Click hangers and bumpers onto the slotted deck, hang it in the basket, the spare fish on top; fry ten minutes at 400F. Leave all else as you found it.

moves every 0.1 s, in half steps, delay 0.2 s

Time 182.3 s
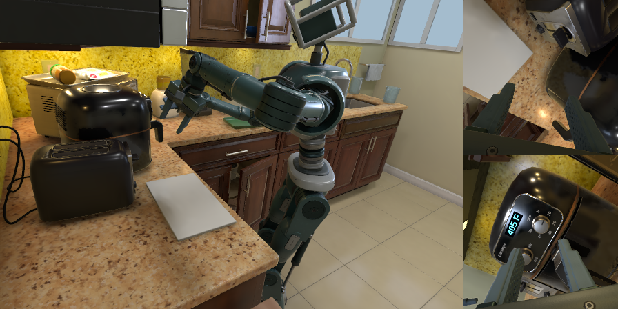C525 R431584552424500435459577548042e542605604 L459574457455587520422451538059e527534385

hold
hold
hold
hold
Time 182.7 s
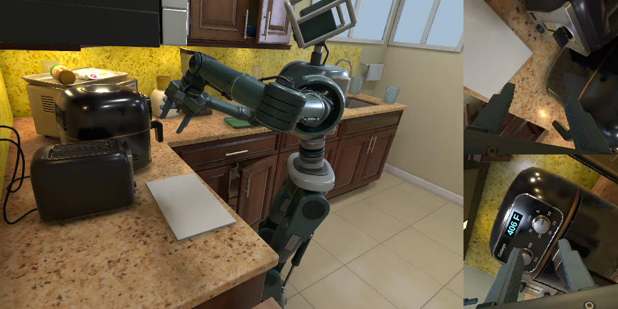C525 R431584552424500435459577548042e542605604 L459574457455587520422451538059e527534385

hold
hold
hold
hold
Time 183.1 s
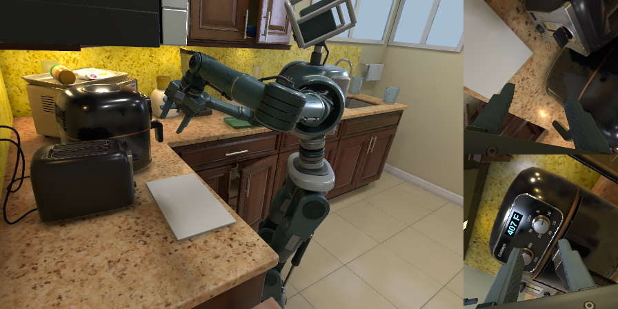C525 R431584552424500435459577548042e542605604 L459574457455587520422451538059e527534385

hold
hold
hold
hold
